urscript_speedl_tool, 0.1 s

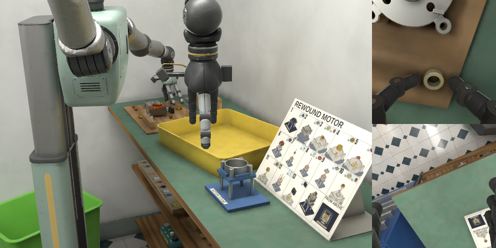R 28 350 991, 0 100 0, 0 0 100, 126, tips 0 -75 145, 23 74 147, 0 74 147, -23 74 147. L -106 701 2432, 0 100 1, -47 -1 88, 34, tips 0 27 145, 23 -103 129, 0 -25 146, -23 -102 129. Base. Camera 1528, -1 32 95, 100 3 0

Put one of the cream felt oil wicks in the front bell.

speedl(in_tool([0.000, 0.000, 0.000, 0.00, 0.00, 0.00]), a=5) # right
rq_move(0) # right
set_thumb([0.000, 0.000, 0.000]) # right
set_index([0.000, 0.000, 0.000]) # right
set_middle([0.000, 0.000, 0.000]) # right
set_ring([0.000, 0.000, 0.000]) # right
speedl(in_tool([0.000, 0.000, 0.000, 0.00, 0.00, 0.00]), a=5) # left
rq_move(203) # left
set_thumb([0.000, 0.000, 0.000]) # left
set_index([0.000, 0.000, 0.000]) # left
set_middle([0.000, 0.000, 0.000]) # left
set_ring([0.000, 0.000, 0.000]) # left
set_base([0.000, 0.000, 0.00])
